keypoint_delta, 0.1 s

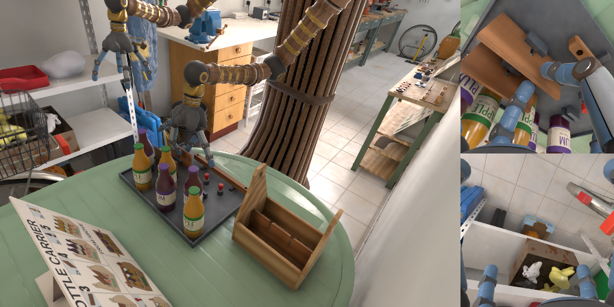R -417 442 1066, -3 100 -9, -89 -7 -44, 195, tips 0 -110 179, 109 0 179, 0 109 179, -109 0 179. L -120 579 764, -14 98 -16, 66 21 72, 19, tips 0 19 179, 146 0 158, 0 -19 178, -146 0 157. Base. Camera 1384, 6 60 79, 100 -10 0

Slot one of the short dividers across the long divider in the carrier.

R500500500500500500500500500 L500500500494498494506502506t500495500i500500500m500504500r500500500 B500500500
